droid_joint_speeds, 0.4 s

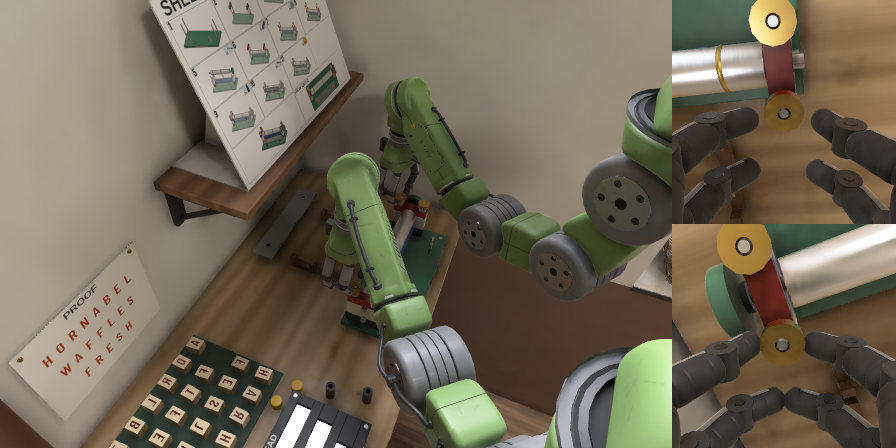R joints 31 12 44 62 108 161 -1, 495 -446 936, 0 0 -100, 21 98 0, 24, tips 19 -21 146, 18 20 146, -18 7 141, -18 -7 141. L joints -42 17 50 47 118 149 69, 462 -148 952, 0 0 -100, 3 100 0, 31, tips 19 24 146, 18 -23 146, -18 -23 146, -18 23 147. Torso joints 725. Base. Camera 211 371 1678, 34 -62 -71, -87 -49 2

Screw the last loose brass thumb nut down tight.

[-0.01, -0.01, 0.03, -0.03, 0.04, -0.04, -0.13, 0.78, 0.000, -0.003, 0.000, 0.000, 0.006, 0.001, 0.000, 0.011, 0.004, 0.000, -0.010, 0.004, 0.00, 0.00, 0.00, 0.00, 0.00, 0.00, 0.00, 0.75, 0.000, 0.000, 0.000, 0.000, 0.000, 0.000, 0.000, 0.000, 0.000, 0.000, 0.000, 0.000, 0.000, 0.000, 0.000, 0.000]
